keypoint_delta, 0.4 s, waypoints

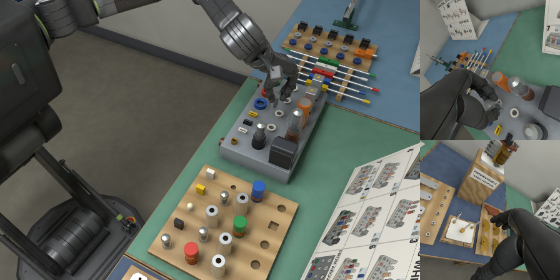R -328 559 100, 0 100 0, 72 0 -70, 96, tips 15 -12 123, 21 106 124, 4 106 125, -13 107 122, -28 104 102. L 161 647 678, -1 100 0, -89 0 -45, 12, tips 15 -32 124, 23 -57 125, 6 -61 125, -10 -42 56, -22 -42 51. Base. Camera 807, 0 77 64, 100 1 0

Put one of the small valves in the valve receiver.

R500501500500499499500500499 L499541500512501506490501495t500484495i499506498m500509496r500500500l500500500
